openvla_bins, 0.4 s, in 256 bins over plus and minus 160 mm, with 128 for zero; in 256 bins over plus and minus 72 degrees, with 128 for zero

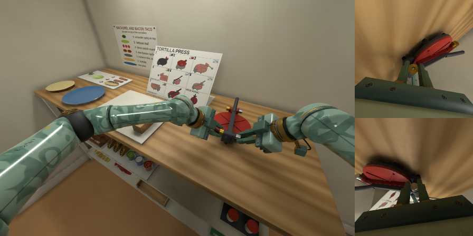R 239 74 457, -42 30 86, -40 79 -47, 19. L 163 51 486, 76 36 54, 33 -93 16, 23. Base. Head 11 40. Camera 404, 0 -77 -64

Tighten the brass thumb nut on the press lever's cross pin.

128 127 127 92 117 141 67 128 128 126 164 139 114 77 128 128 128 128 128
